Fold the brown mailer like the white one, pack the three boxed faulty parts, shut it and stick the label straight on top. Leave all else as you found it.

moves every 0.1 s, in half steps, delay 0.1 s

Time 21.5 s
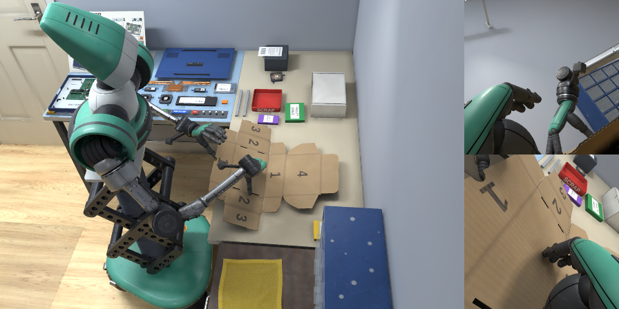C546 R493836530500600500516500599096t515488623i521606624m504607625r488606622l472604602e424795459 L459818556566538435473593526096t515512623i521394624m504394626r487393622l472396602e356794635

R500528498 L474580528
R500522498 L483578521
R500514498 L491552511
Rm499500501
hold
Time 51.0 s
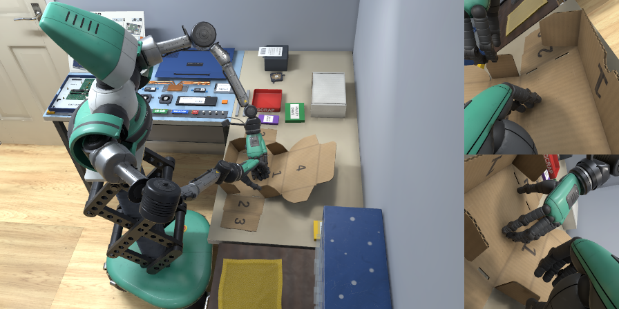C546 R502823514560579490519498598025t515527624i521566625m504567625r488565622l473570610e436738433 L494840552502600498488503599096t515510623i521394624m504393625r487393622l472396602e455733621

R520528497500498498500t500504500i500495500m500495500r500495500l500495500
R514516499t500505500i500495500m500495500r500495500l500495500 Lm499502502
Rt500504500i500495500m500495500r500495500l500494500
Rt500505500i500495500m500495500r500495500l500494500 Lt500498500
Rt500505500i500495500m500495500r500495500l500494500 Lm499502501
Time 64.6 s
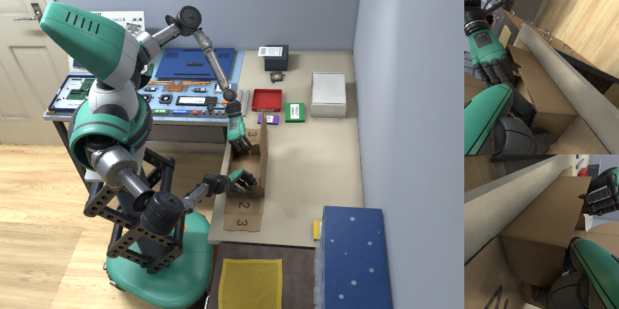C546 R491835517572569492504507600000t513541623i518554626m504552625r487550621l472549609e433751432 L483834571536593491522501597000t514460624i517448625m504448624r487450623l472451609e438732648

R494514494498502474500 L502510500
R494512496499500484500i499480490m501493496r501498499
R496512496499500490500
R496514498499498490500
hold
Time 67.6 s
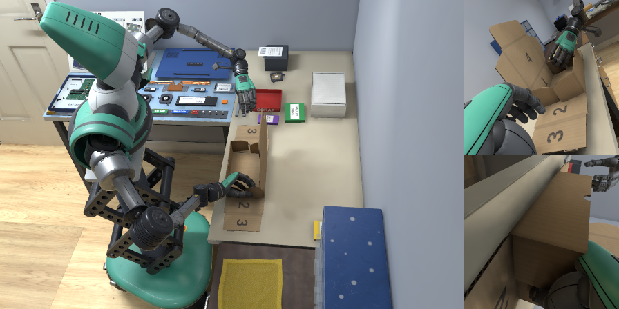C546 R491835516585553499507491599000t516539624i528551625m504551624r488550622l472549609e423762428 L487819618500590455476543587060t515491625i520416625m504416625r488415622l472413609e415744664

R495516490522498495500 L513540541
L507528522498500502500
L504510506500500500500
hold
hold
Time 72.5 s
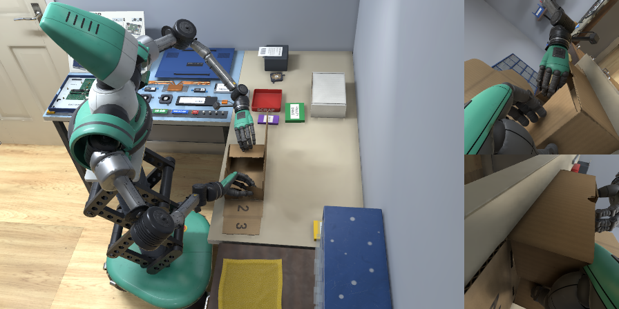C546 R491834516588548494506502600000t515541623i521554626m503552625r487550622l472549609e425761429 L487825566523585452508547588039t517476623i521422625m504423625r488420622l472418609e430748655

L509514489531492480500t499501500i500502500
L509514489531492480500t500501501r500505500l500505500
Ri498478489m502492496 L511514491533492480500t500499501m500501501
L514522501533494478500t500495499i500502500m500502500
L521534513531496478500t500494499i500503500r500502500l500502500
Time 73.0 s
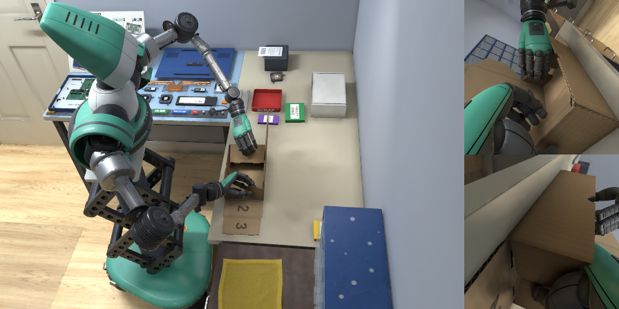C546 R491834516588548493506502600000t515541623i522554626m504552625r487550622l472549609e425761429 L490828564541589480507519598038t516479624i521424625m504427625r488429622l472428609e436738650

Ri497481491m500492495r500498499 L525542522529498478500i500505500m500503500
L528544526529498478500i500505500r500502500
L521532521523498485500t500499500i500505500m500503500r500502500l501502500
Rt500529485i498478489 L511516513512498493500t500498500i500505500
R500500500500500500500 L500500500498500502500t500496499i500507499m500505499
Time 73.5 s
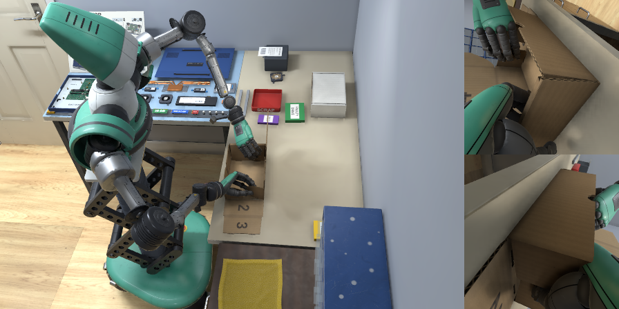C546 R491834516587548493507502600000t514541623i520554626m502552625r486551622l472549609e426761429 L495836568556583500507495600033t516473623i521423625m504427625r488431622l473430609e443734643

Lt500496499i500508499r500502499
Ri497481491 Lt500495499i500508499m500505499r500502499l500501500
Ri496483492m502492496 Lt500494499i500507499m500504499l500502500
R500502498 Lt500494499i500507499m500504500
Lt500493499i500508499m500505500l500502500
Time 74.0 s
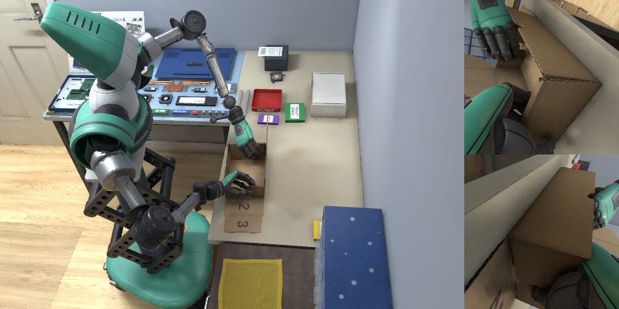C546 R491834517587549493507502600000t516540624i528552625m504551625r486551622l472549609e426761429 L495836568555584498508497600022t516467622i521429625m504432624r488433621l473432609e442735644

Rt499531484i493492496 L502502502504500498500t500492498i500509499l500502500
Ri493493497 L504506506510498497500t501489497i500509498m500505499r500501500l500502500
Ri493490496m501492495r501497499 L506508506510498497500t501488496i499511498m500506498l500503500
Rt500529485i495483492 L506508506508498499500t501487496i499512497m500507498
Rt500528486i496480491 L504508506506500500500t501486495i500513497r500501500
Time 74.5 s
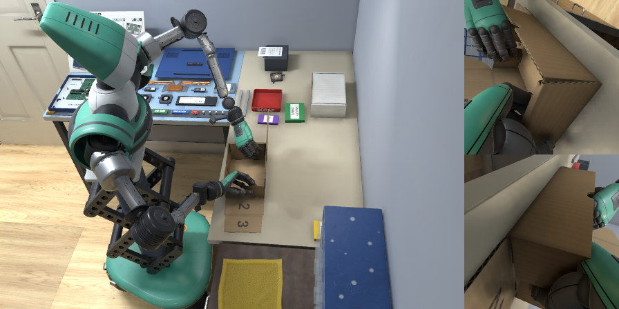C546 R491834517587549493507502600000t514542623i520554626m504553625r486552623l472549609e426761429 L495836568557582503507492599020t516467623i520430625m503433625r488434621l473436609e444732640

Ri499477489 L506508506506498500500t501485495i500513497m501508498
Ri502475487m500490494 L504510506498498502500t501484494r500502500
Ri499478490r501495498 L503510508486498501500t501483494i500514497
L503508510478500503500t501482493
Ri498481491m501492496 L503508510474500502500t501481493i500514497m500508498r500502500
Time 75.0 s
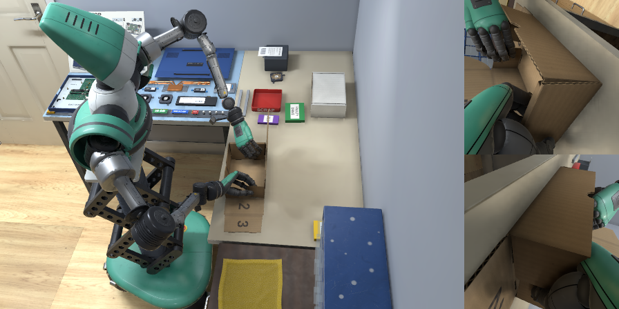C546 R491834517587549493507502600000t515541624i521553626m503552624r486551622l472549609e426761429 L495836569556583496507499600019t515466622i521431625m504433625r488436621l473436609e440738646

L503508508474498504500t502481493i499515496m500509497
L503506508474498502500t503480493i499516496m500510497r500503499
Rt499530485i496484492 L503506508474498502500t504480492m501511496r500504499
Ri496485493 L503506508472500502500t505478491i499516495m501512496r500505498l500501500
Ri495487494 L504504506472500502500t506477491l500502499
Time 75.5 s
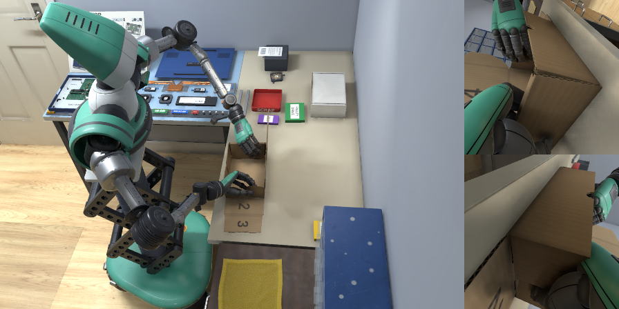C546 R491834517587549493507502600000t515540624i526552626m503552624r486551622l472549609e426761429 L495836569555581480507520598014t513464622i521435625m504435625r487435622l473435609e426757655

Ri494489495 L504504506472498502500
Ri496483492 L502502504486498501500t506477490i500510497m500510496r501506498l500506499
Ri497481491m502492496 L502500498508498501500t507477490l500507499
Ri496483492 L503498492524500500500r501507498
Ri494487495r502495498 L501496490530500498500t507478490l499508499
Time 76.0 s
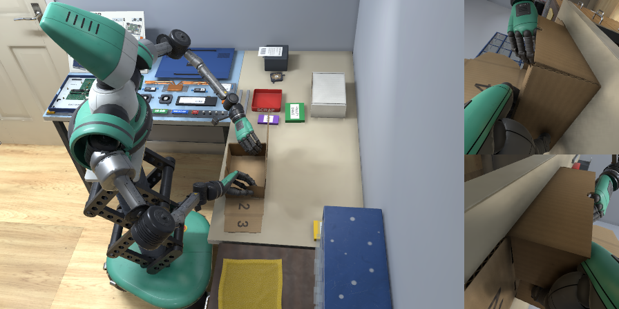C546 R491834517587549493507502600000t515541624i525553626m503552625r486551623l472549609e426761429 L496837570554581477507523597005t514460621i521442623m504440624r488437621l473433609e425758656

Rt500529485i495485493 L501496488532500498500
L499496490534498498500t506475488i500509497m500509496
Ri496482492m501491495 L500496496528498498500m500509497l500504499
L500498502t506474488i500510497l500503500
Rt500528486i495484493 Lt505474487i499512496m501510496r500503499l500501500
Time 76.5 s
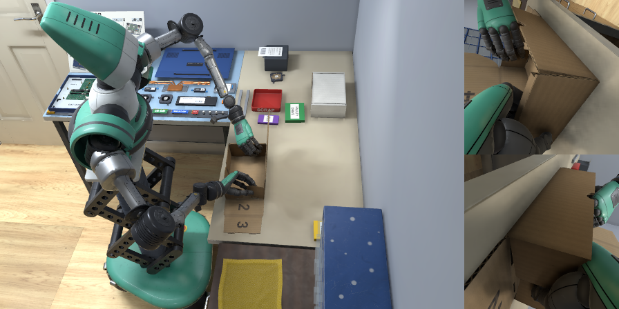C546 R491834516587548493507502600000t515541624i526554626m504552625r487551623l472549609e425761429 L496836569556582496507500600004t516460621i521441624m504441624r488440620l472440608e440737646

Ri494487494 Lm501511496
Lt505474487i499514496l500501500
Ri495484493
hold
Ri496482492r501494497 Lt505473486i499514495m501512495
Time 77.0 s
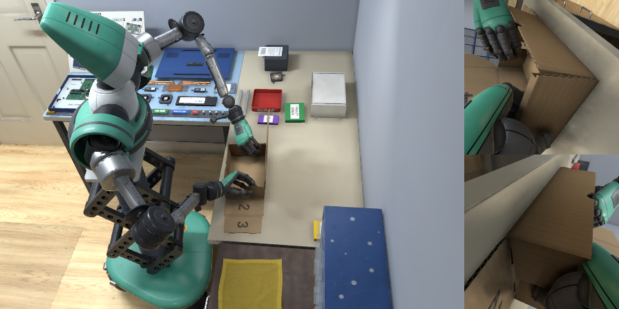C546 R491834517587549493507502600000t514541623i521554626m504553625r487551623l472549609e426761429 L495836569556583496507500600004t516460622i521441625m504441625r488440620l472440609e440737646

Ri498479490
Lt504474487i499513495
Ri497481491 L502506500501498492500t503478490i500510496m500510496r500502500
Ri496482492 L502514500499498484500t503481492i500508497m499509496
L502520502497498480500t503483493i500507498r500501500
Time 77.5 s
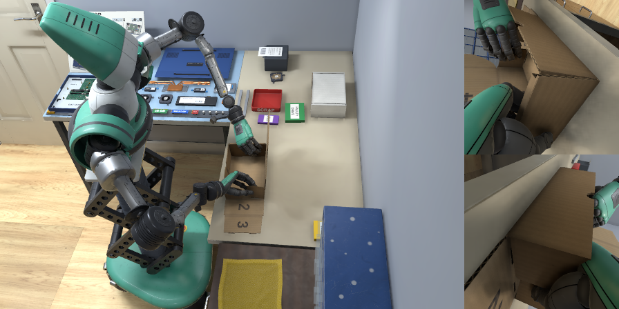C546 R491834516587549493507502600000t514541624i524553626m504552625r486551623l472549609e426761429 L496836569560580496507500600004t516460622i521442624m504441625r488440621l472441609e439739647

L502524502497500478500t503484494i499505499m500508497r500502500
Ri494487494 L504524502499500478500t504485494m501507497
Rt500530485i494489495 L504522502499500478500t504486495
L504522502499500484500t502486495i500508497m500506498r500501500
Ri496483493 Lm500506498
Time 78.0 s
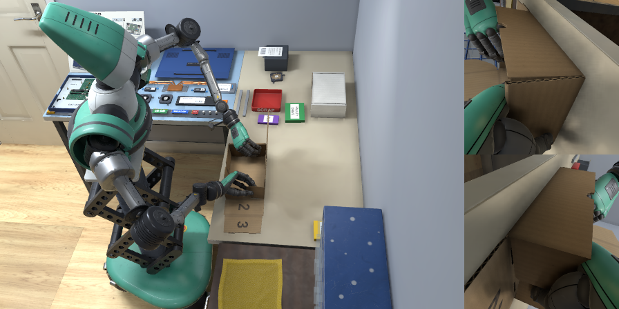C546 R491834516587549493507502600000t515541624i524553626m504552625r486551622l472549609e426761429 L496837569572569495507500600005t517461623i521441625m504441625r488441621l472441609e434748651

hold
Ri495485493 Lt501486495
Ri493490495 Li499507497
Lt501487495
Ri495484493
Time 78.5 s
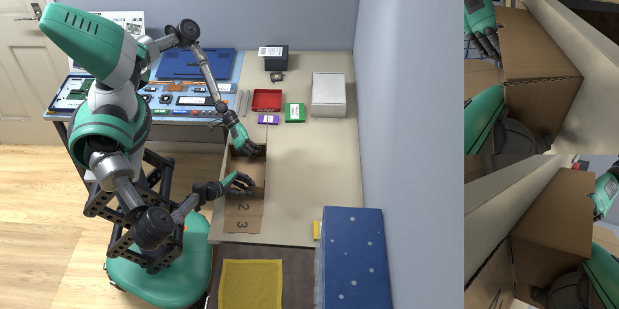C546 R491834516587549493507502600000t515541624i523554626m504552625r486551622l472549609e426761429 L496838569571570496506500600005t515461623i520442624m504441625r488440621l472441609e434748651

Rt501528486i496481491
Ri498479490
Rt501528486i500477488
Ri498480490
Rt500519492i499487494m500495497r501496498 Lt502482493i500510497m500507498r500502499
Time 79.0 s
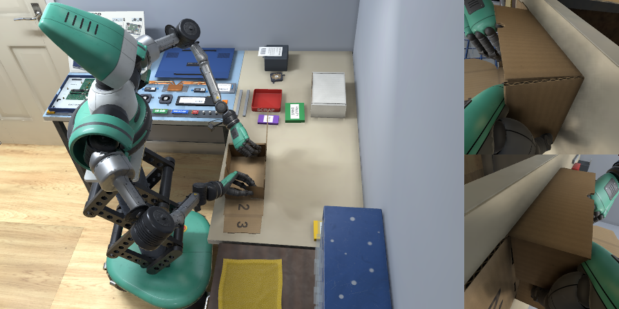C546 R491834516587549493507502600000t515541624i522553626m504552625r486551622l472549609e426761429 L496838569571570496506500600005t515461623i520441624m504441625r488440621l472441609e434748651

R502502500t500505498i499497499m500499499r500499500 Lt503476489i500513495m500509497r500503499l501501500
R502500500t500499500i500501500m500501500r500501500l500501500 L502518504
R502498502t500499500i500502500m500502500r500502500l500502500 L502518502501500492500t503475488
R498490502504500502500t500499500i500502500m500502500r500503500l500503500 L502518502i499514495
R488468503513504513500t499499500i500503500m500503500r500503500l500503500 L502516502m501510496
R480448503521508521500t499494500i500507500m500507500r500508499l500507500
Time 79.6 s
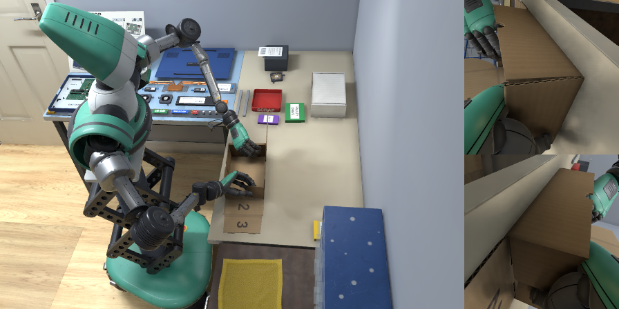C546 R490833516586551494507500600003t515538624i521556626m504555625r486553623l472552609e424760428 L496838569571570496506499600004t515460622i521442625m503441625r487441621l473441609e434747651

R474440502526510528500t500486500i500512500m500512501r500517500l500515500 L502514502
R472444498526510530500t500483500i500516500m500514500r500519499l500519501 L502514502500500494500
R466454492526508530500t500481500i500517500m500515500r501519500l500521501
R463460488526508530500t500482500i500518500m500516500r502513500l501521500 L500512502
R461464485528508530500t500488500m500515500r501512500l501515499 L500512502500500494500
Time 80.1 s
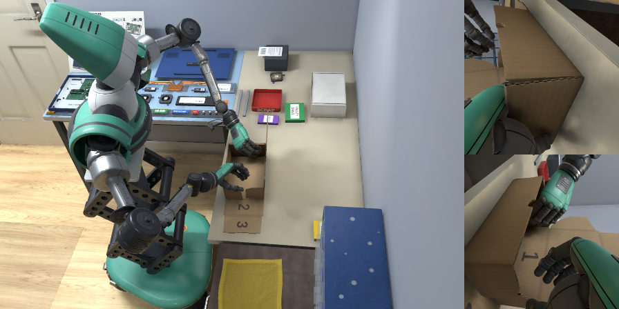C546 R481820516571571501517481597040t515518624i521575626m504572625r487576622l472575610e414751420 L496838569571570496506499600004t515460623i520442625m504442625r487441621l473441609e435747651

R463468480528508530500 L500512502500500496500
R468480464526504530500l500503500 L500510502
R475492454526502528500
R483500455521500521500
R489506459515498515500
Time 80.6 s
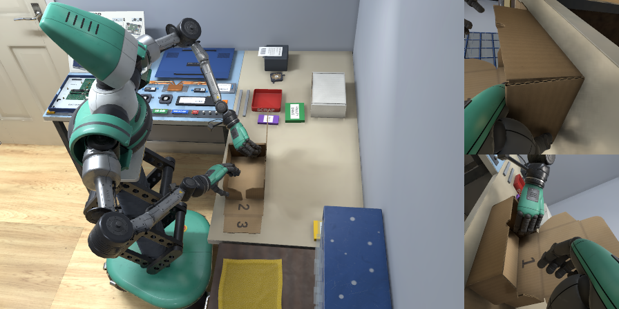C546 R471814508551584518528464589061t515509624i521584626m504585625r487585622l472587609e398745414 L496838569571570497506499600004t515460623i520442625m504442625r487441621l473441609e435747650

R496504464513498513500 L500508502
R496504466515498513500 L500508502500500498500
R493504453519498517500
R486510437525496524500e454500499
R481514425528496528500e456504501 L498506502
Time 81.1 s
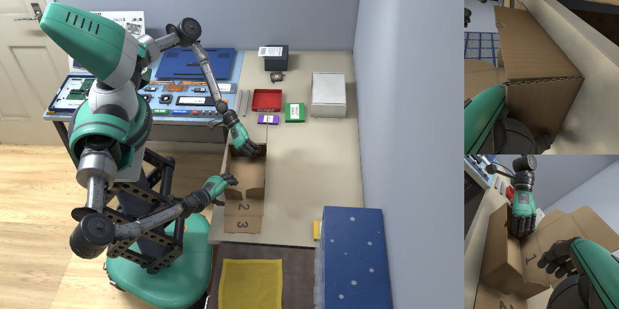C546 R468816495538586534533454582061t515509624i521584626m504585625r487585622l472587609e388743413 L496838569571571497506499600004t515460623i520442625m504442625r487441621l473441609e435746650

R483512423530496528500
R503510418518494527500 L498506500496500500500
R528510414506492524500 L498506502490500499500
R544508413499490522500 L498506502486500499500
R545508415497490520500 L498506504486500499500
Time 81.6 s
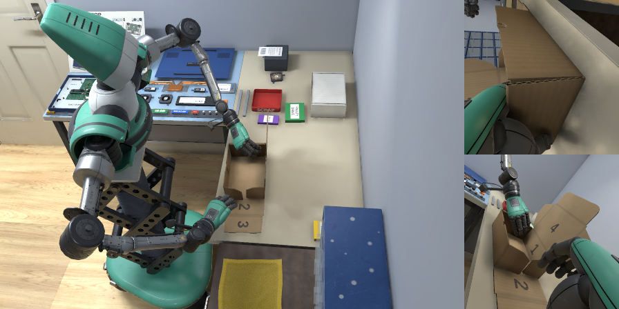C546 R469818476518586547539450577061t515509624i521584626m504585625r487585622l472587609e388743413 L496838569570571494506502600004t515461623i520442625m504442625r487441621l473441609e432750653

R532512438497494514500 L498504498484502499500
R514518467498498506500 L498504496484502499500
R501520486 L498504500484500499500
R499518490 L496504494484500499500
R499518490 L498504502484500499500e420590499
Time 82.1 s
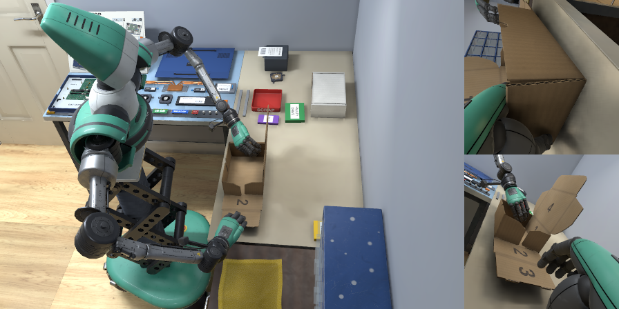C546 R473822464509588546540454579061t515509624i521584626m504585625r487585622l472587609e395744414 L496837569569570484506517598004t514461623i520443625m504442625r487441621l473440609e420764657

R500514494 L499506512488498499500e428574495
R500508496 Le454542497
hold
hold
R504498506
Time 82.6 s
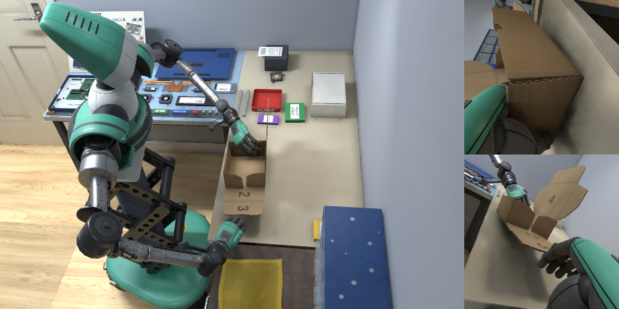C546 R473824463509588546540454579061t515509624i521584626m504585625r487585622l472587609e396744414 L496838571570569481505521598004t515461623i520442625m504442625r487441621l473441609e411773656

R510494525500496502500 Lt505470484i500517492m501511495r500503499l500501500
R517492545500492504500 Lt505469483
R515496553 Lt505467482i499519491m501513494
R507502549 L498506498r501503499l500501500
R502504538 L497504484506502500500m501512495
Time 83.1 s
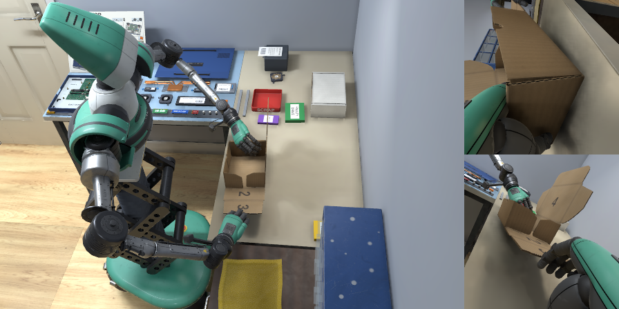C546 R476823471506588546538455581058t515509624i521581626m504584625r487585622l472587609e401744415 L496838571570569481505521598003t515461623i519443624m504442625r487442621l473442609e411773656

R502506532 L495504480510502499500i503517493
R504506524i500505499m501501501 L495504486510504497500
R505506522500500500500i500505499 L493504478508504497500t507465481i502514494m500510495l500502499
R501504522i500505499 L493504482510504499500e568432476
R502506528500498498500i500503500 L495504488516502499500e574420465
